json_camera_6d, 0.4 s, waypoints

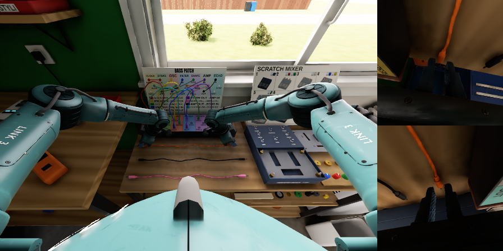R 226 85 655, 60 55 58, -1 -72 70, 17. L -239 89 652, -60 56 57, 1 72 -70, 17. Base. Head 0 46. Camera 559, 0 -70 -72
{"right": {"position": [0.226, 0.085, 0.655], "rotation": [-0.797, 0.423, 0.430, -0.006, -0.718, 0.696], "gripper": 0.017}, "left": {"position": [-0.239, 0.089, 0.652], "rotation": [0.798, 0.415, 0.437, 0.007, 0.719, -0.695], "gripper": 0.017}, "base": [0.000, 0.000, 0.000], "head": [-0.001, 0.802]}

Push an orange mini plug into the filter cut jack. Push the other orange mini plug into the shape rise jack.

{"right": {"position": [0.225, 0.096, 0.666], "rotation": [-0.798, 0.424, 0.429, -0.007, -0.718, 0.696], "gripper": 0.017}, "left": {"position": [-0.239, 0.099, 0.663], "rotation": [0.799, 0.414, 0.437, 0.007, 0.719, -0.695], "gripper": 0.017}, "base": [0.000, 0.000, 0.000], "head": [-0.001, 0.800]}
